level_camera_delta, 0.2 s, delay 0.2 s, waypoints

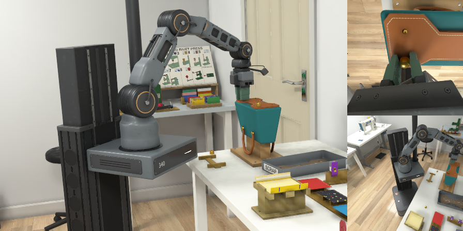R 264 304 2007, 1 100 0, 41 0 -91, 21. Base. Camera 543, -1 18 98, 100 6 0

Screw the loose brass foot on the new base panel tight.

R500501500500527500479 B500500500
